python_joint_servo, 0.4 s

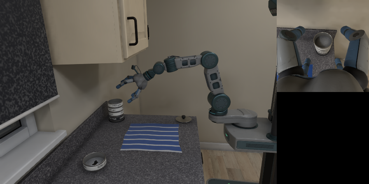R joints -10 1 8 96 5 20 136, 796 86 203, 83 4 -56, -35 -74 -58, 139, tips 0 -79 158, 79 0 158, 0 79 157, -80 0 158. Torso joints 532. Base. Camera 415 1273 572, 23 -93 -29, -97 -23 -6
arm.servo_j([-0.174, 0.021, 0.141, 1.676, 0.095, 0.344, 2.367])
arm.gripper.move(0.139)
arm.move_thumb(0.000, -0.079, 0.158)
arm.move_index(0.079, 0.000, 0.158)
arm.move_middle(0.000, 0.079, 0.157)
arm.move_ring(-0.080, 0.000, 0.158)
torso.move(0.532)
base.move(0.000, 0.000, 0.000)

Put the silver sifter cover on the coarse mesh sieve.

arm.servo_j([-0.047, -0.036, -0.162, 2.021, -0.086, 0.325, 2.307])
arm.gripper.move(0.104)
arm.move_thumb(0.000, -0.060, 0.158)
arm.move_index(0.062, 0.000, 0.158)
arm.move_middle(0.000, 0.060, 0.157)
arm.move_ring(-0.062, 0.000, 0.158)
